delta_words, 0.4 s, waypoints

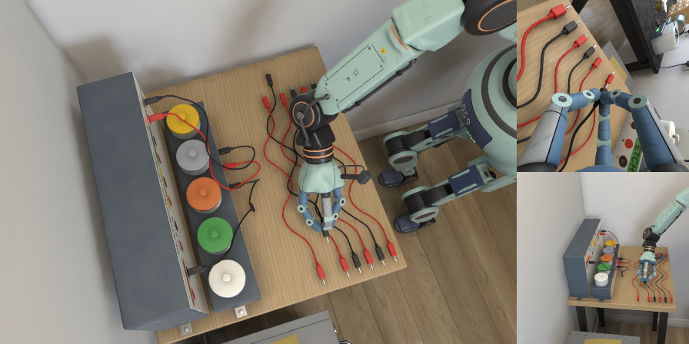R 120 958 217, 12 65 -75, -81 -38 -45, 3, tips 0 -12 145, 3 2 141, -10 9 146. Camera 1026, -2 94 33, 100 2 0

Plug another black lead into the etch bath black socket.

R left 25 up 28 away 8 tipnear 2 cw 23 close 3t500506497i498499499m509492494
